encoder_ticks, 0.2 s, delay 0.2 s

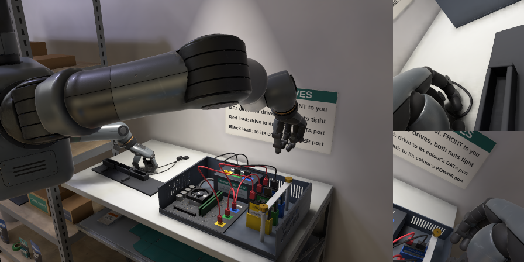R joints 91 73 -99 101 80 -37 48, 671 -216 278, -4 13 -99, 98 17 -2, 19, tips 17 28 123, 25 64 124, 6 64 125, -13 40 67. L joints -3 46 -9 94 61 -50 -28, 509 392 -1, -1 0 -100, -87 49 1, 4, tips 17 -32 107, 25 -61 109, 6 -44 75, -13 -40 66. Torso joints 713. Base. Camera 10 -790 636, 51 79 -34, 83 -55 -3
3085,2882,918,3200,2962,1625,2595,19,17,28,123,25,64,124,6,64,125,-13,40,67,2015,2572,1943,3119,2745,1480,1732,4,17,-32,107,25,-61,109,6,-44,75,-13,-40,66,713,0,0,2048

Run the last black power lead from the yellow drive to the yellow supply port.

3085,2880,918,3197,2963,1625,2594,20,17,29,123,25,64,124,6,65,124,-13,40,67,2019,2569,1939,3109,2745,1484,1728,4,17,-32,108,25,-62,109,6,-44,75,-13,-39,66,713,0,0,2048
